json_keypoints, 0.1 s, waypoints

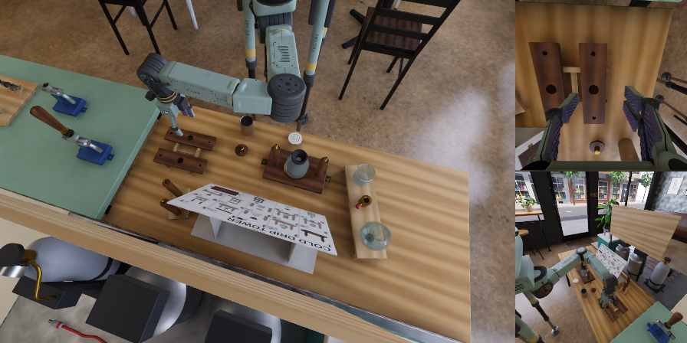R 580 -229 102, 0 1 -100, -100 -5 0, 74. Base. Camera 968 213 843, -36 -15 -92, -32 95 -3
{"arm": {"points": [580.8, -229.3, 221.9, 627.4, -226.0, 101.7, 533.3, -231.1, 102.1]}, "base": [0.0, 0.0, 0.000]}

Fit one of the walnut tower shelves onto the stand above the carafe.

{"arm": {"points": [596.6, -226.7, 187.4, 644.8, -222.6, 67.9, 550.8, -228.6, 66.9]}, "base": [0.2, 0.0, 0.000]}
